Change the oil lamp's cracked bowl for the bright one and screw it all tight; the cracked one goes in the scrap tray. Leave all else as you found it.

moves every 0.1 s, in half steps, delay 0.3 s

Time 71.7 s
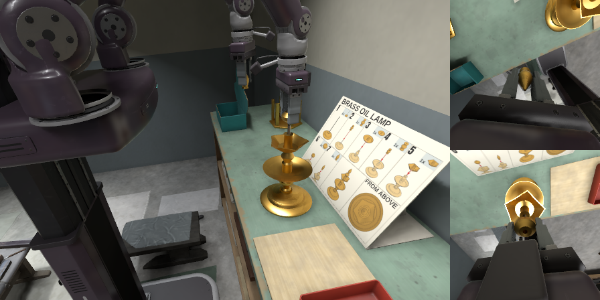C529 R538566405500600500514500401043e494463377 L512554460501600500455500411029e469441448

R498498499
R498502499496500499500
R497506500490500498500
R497508500490500498500
R499508502
R497508500
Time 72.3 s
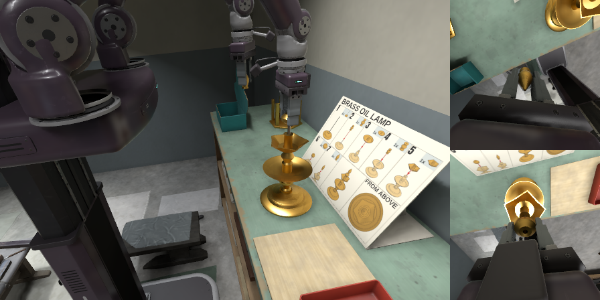C529 R538568405500600497514497401043e494464379 L512554460501600500455500411029e469441448

R497510498509500501500
R497510498515500503500
R498508496
R498506496
R497508498
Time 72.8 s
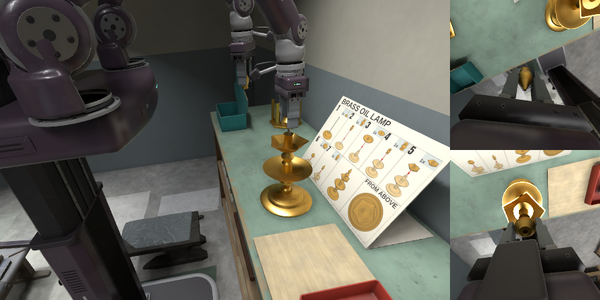C529 R538571405500600497514497401043e495466378 L512554460501600500455500411029e469441448

R498508499501500498500
R498510499
R497510498
R497508498
R500508497
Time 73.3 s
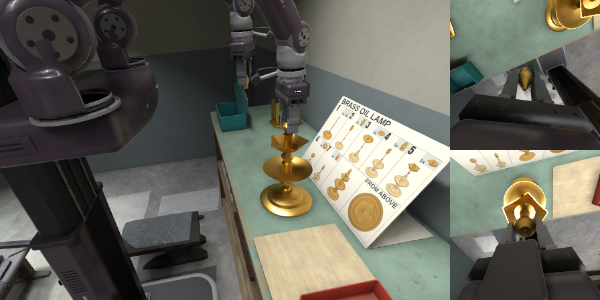C529 R538573406500600500515500401043e496467378 L512554460501600500455500411029e469441448

R498506499
hold
hold
hold
R498498499
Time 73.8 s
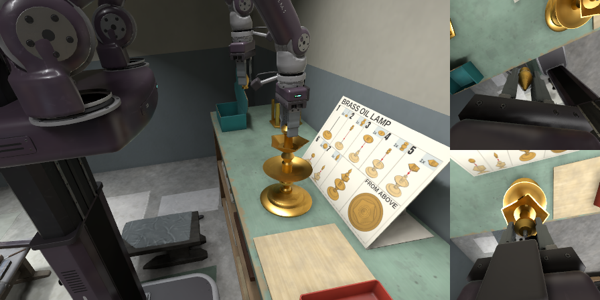C529 R538576406500600500514500401043e497469379 L512554460501600500455500411029e469441448

hold
hold
hold
R497498498500500500519
hold
hold
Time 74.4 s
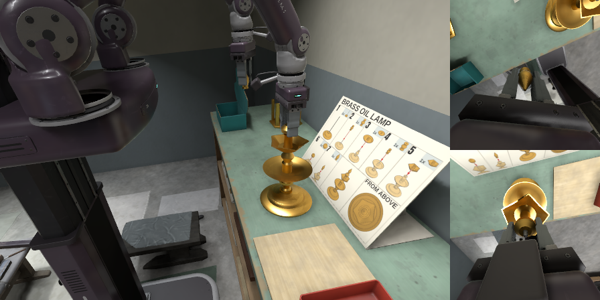C529 R538576406500600500514500401043e497469379 L512554460501600500455500411029e469441448

hold
hold
R500486497
R498466496
R496446492 L503498485
R496432488 L511500466
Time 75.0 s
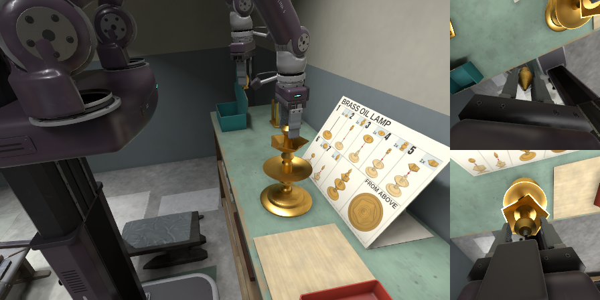C529 R538575406500600500514500401062e496468379 L512554460501600500455500411029e469441448

R496438475 L523500443
R493460458 L533502421
R488478433 L541504407
R485484409 L543504403
R483486395 L542504402
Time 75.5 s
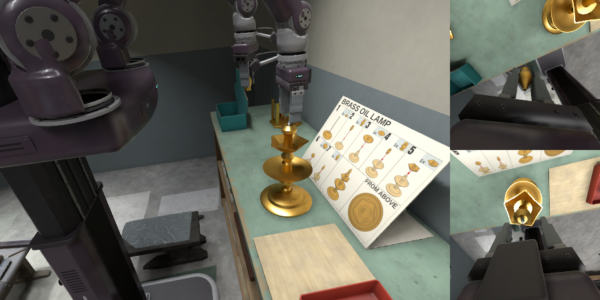C529 R537561402501600500514500401062e492457373 L516555451500600500455501411029e473443442

R481486391 L542504402
R480486389 L543504400
R480486389 L542504402
R481486391 L537506411
R482486393 L534510424
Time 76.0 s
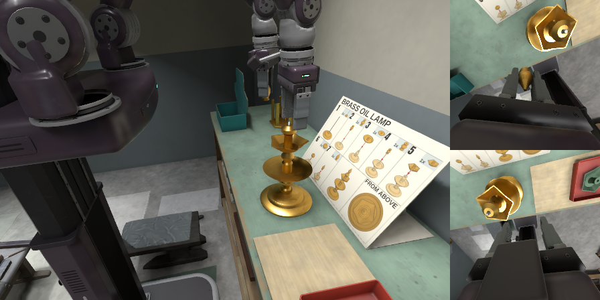C529 R534557377500600501514501401062e489448358 L528557425500600501455501411029e480449428

R483488405 L525518447
R486492429 L515524469498500499500
R490494459 L504518488
R496496485 L500506500
L498500503
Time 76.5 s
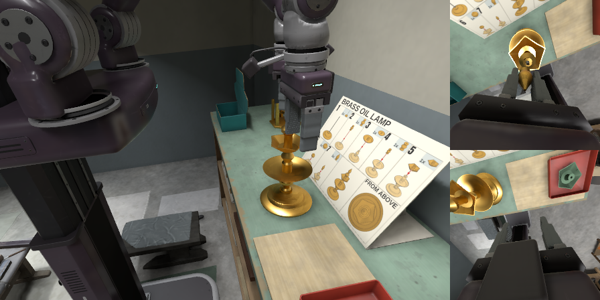C529 R530555349500600502514502401062e485443344 L537561406500600501455501411029e486458418

hold
hold
hold
hold
R498498503 L498496503
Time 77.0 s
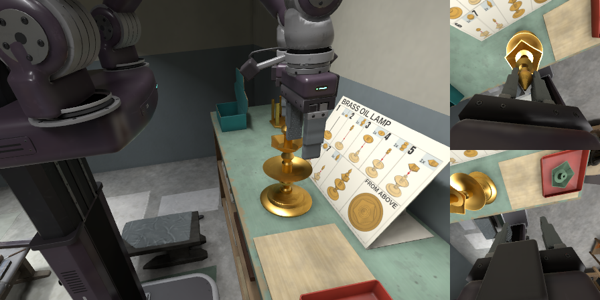C529 R529554346500600501514501401062e485443343 L538563405501600500455500411029e486459418

L497496505
hold
hold
hold
hold
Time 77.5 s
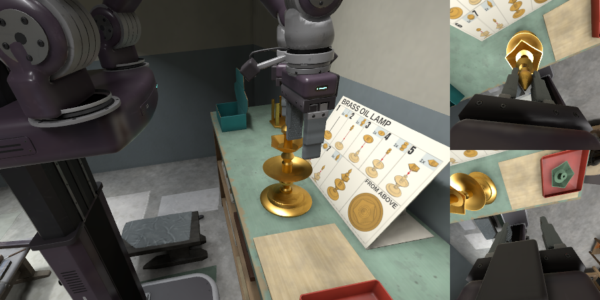C529 R529554346500600500514500401062e485443343 L538563405501600500455501411029e486458418

L500500500
L502504501
L502508501
L500508500
L497508500
L496508502
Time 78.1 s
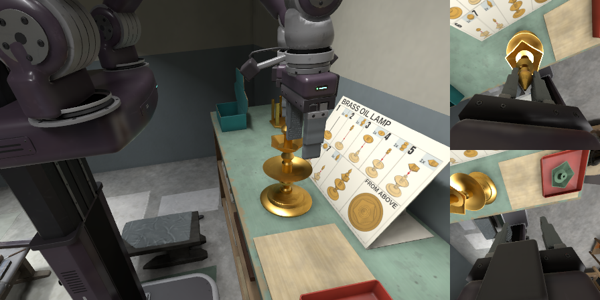C529 R529554346500600500514500401062e485443343 L538564405500600500455500411029e487460418

L496506502
L497502500
L497500500
hold
hold
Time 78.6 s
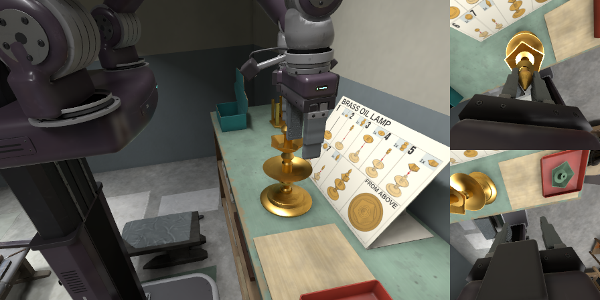C529 R529554346500600500514500401062e485443343 L538567405501600500455500411029e488461418

L497500500500546500500
L497502500500592500500
L497502500500608500500
L497502500501610498500
L497502500501612498500
L497502500501612498500
L499502502501612498500
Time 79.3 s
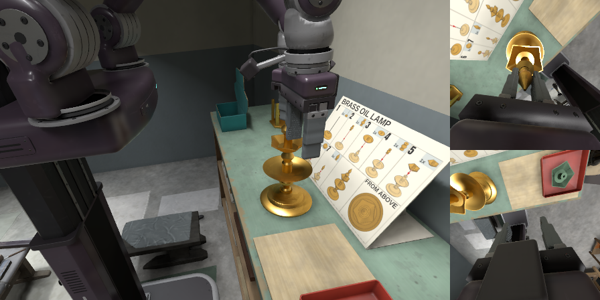C529 R529554346500600500514500401062e485443343 L538567405500600500410500456029e488461418

L499502502501612498500
L499502502501612498500
L499502502501612498500
L499502502501612498500
L500502500501612498500
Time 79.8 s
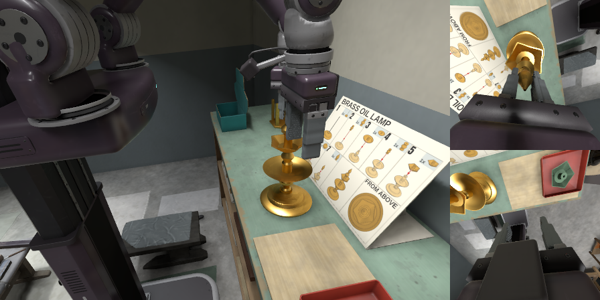C529 R529554346500600500514500401062e485443343 L538567405500600500417500556029e488461418

L500502500501612498500
L500502500501610498500
L500502500501612498500
L500502500501612498500
L500502500501612498500
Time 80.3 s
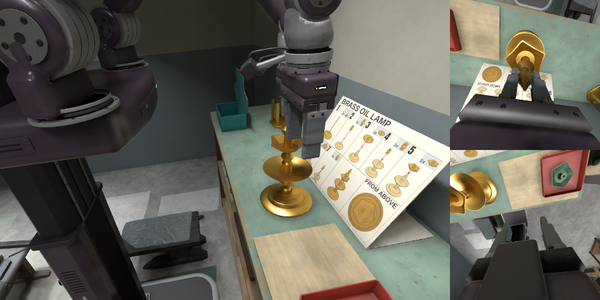C529 R529554346500600500514500401062e485443343 L538567405500600500506500600029e488461418

L500500500501612498500
L500500500502612497500
L498500499502612497500
L498500499501612498500
L498500499501614498500
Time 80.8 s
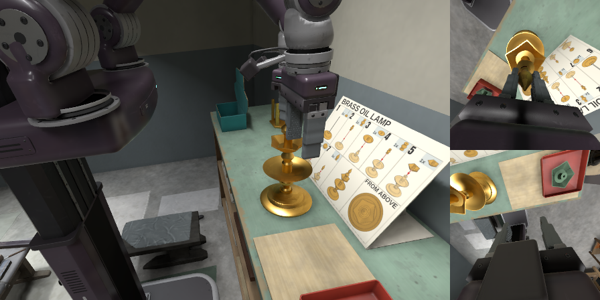C529 R529554346500600500514500401062e485443343 L538567405499600500589501545029e488461418

L498500499500614497500
L498500499500610497500
L498500499501612498500
L498500499500610497500
L498500499500612497500
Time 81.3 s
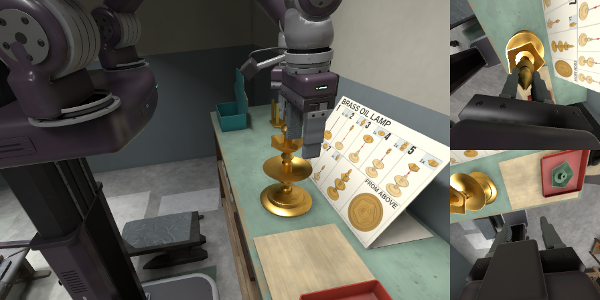C529 R529554346500600500514500401062e485443343 L538567405500600500583500445029e488462418

L498500499501604498500
L497500500500564500500
hold
hold
L497500500500500500500
